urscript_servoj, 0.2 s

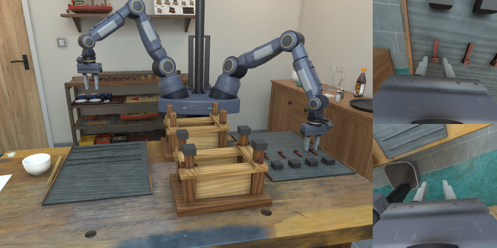R joints 58 6 2 99 -13 59 -51, 248 -552 281, 0 0 -100, -1 -100 0, 40. L joints 39 50 -11 82 -11 34 -24, 408 532 26, 0 0 -100, 21 -98 0, 36. Torso joints 568. Base. Camera 1590 -26 562, -94 -3 -34, -3 100 0
servoj([1.0138, 0.1007, 0.0309, 1.7252, -0.2212, 1.0295, -0.8909]) # right
rq_move(162) # right
servoj([0.6723, 0.8741, -0.1851, 1.4344, -0.1842, 0.5966, -0.4268]) # left
rq_move(172) # left
set_torso([0.568])
set_base([0.000, 0.000, 0.0000])

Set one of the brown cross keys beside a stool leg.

servoj([0.6714, 0.8725, -0.1861, 1.4375, -0.1847, 0.5959, -0.4260]) # left
rq_move(255) # left
set_base([0.000, 0.000, -0.0001])
